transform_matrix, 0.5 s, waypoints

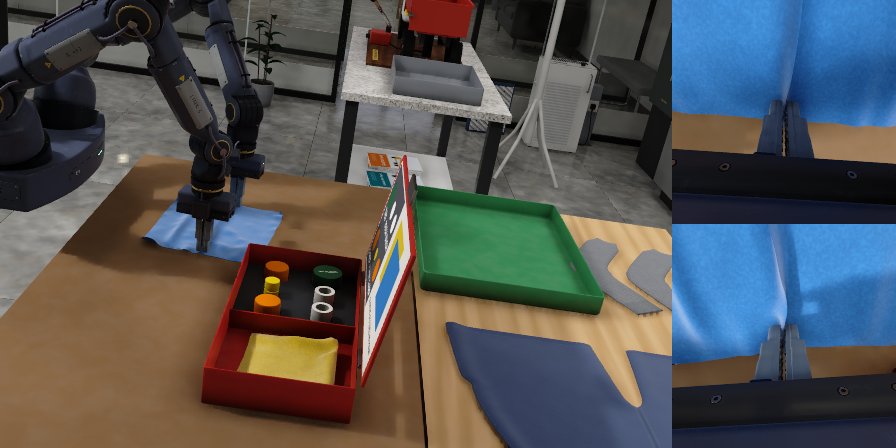R 466 -137 835, 0 0 -100, 99 -11 0, 3. L 491 123 837, 0 0 -100, -99 11 0, 2. Base. Camera 733 -1647 1573, 0 92 -39, 99 6 13
right matrix: 0.113 0.994 0.000 0.466 0.994 -0.113 -0.002 -0.137 -0.002 0.001 -1.000 0.835; gripper: 0.003
left matrix: -0.112 -0.994 0.001 0.491 -0.994 0.112 -0.002 0.123 0.001 -0.001 -1.000 0.837; gripper: 0.002
base: 0.000 0.000 0.000

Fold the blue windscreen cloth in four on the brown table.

right matrix: 0.084 0.996 0.003 0.508 0.997 -0.084 -0.001 -0.137 -0.001 0.003 -1.000 0.938; gripper: 0.004
left matrix: -0.081 -0.997 -0.005 0.528 -0.997 0.081 0.002 0.123 -0.002 0.005 -1.000 0.939; gripper: 0.000
